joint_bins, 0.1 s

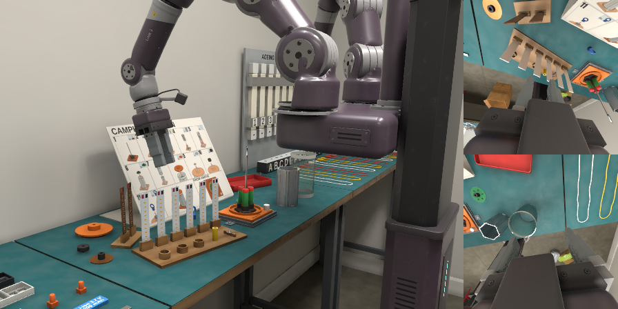R joints 43 19 24 105 0 32 -43, 323 -433 254, 0 0 -100, 0 -100 0, 94. L joints 8 39 18 93 2 49 2, 409 229 204, -31 -7 -95, 21 -98 1, 31. Torso joints 807. Base. Camera -304 978 407, 56 -81 -18, -82 -57 2

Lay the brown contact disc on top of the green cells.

128 128 128 128 128 128 128 255 141 133 127 123 135 130 139 84 128 128 128 128
